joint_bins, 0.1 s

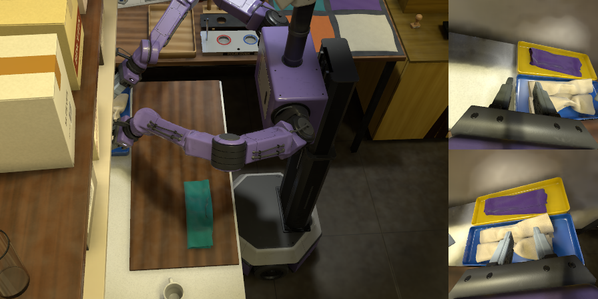R joints 111 35 64 97 -99 -55 -91, 653 -98 86, 67 17 -72, 10 -98 -14, 42. L joints 122 33 48 98 58 39 67, 665 126 86, 70 -20 -69, -15 -98 13, 42. Torso joints 743. Base. Camera 452 1223 1540, -10 -58 -81, -99 9 6

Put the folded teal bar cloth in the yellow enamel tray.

131 121 129 131 139 119 139 114 135 136 125 134 143 133 110 115 128 128 128 128
